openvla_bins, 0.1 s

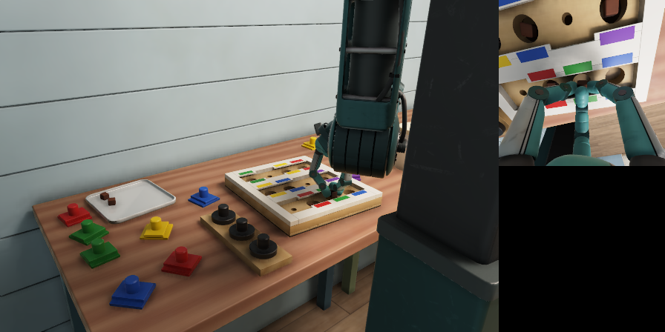R 190 57 839, 0 93 37, 98 7 -18, 11, tips 0 -16 152, 14 8 152, 9 -5 135. Base. Camera 411, 0 -93 -37

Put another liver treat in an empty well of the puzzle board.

128 129 128 128 128 128 0 128 128 128 128 128 128 128 128 128 128 128 128
